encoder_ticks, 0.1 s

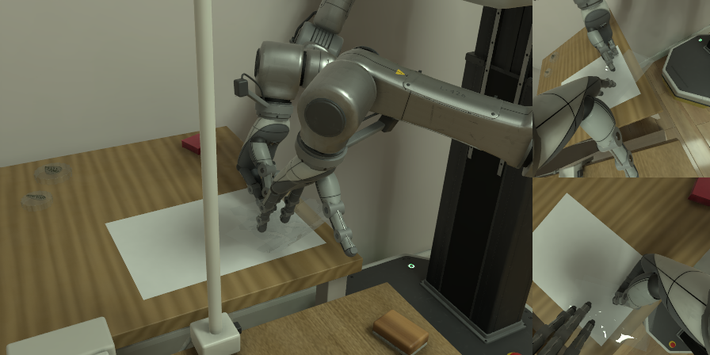R joints 21 10 -52 103 18 -90 143, 513 67 20, 8 75 -65, 26 -65 -72, 0, tips 17 43 136, 18 56 136, 7 48 69, -11 47 61. L joints 24 43 -37 113 60 -85 -29, 515 232 54, -7 30 -95, -16 94 31, 104, tips 6 32 123, 28 -143 117, 5 -166 110, -16 -144 117. Torso joints 767. Camera 887 813 539, -39 -78 -49, -90 44 1
2287,2157,1461,3223,2250,1028,3680,0,17,43,136,18,56,136,7,48,69,-11,47,61,2323,2532,1627,3331,2725,1083,1720,104,6,32,123,28,-143,117,5,-166,110,-16,-144,117,767

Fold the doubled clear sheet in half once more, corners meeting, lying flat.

2244,2127,1458,3239,2170,999,3771,0,19,60,130,20,41,130,7,48,68,-11,47,60,2355,2535,1610,3285,2768,1089,1607,104,6,31,123,28,-143,118,5,-165,110,-16,-144,117,767
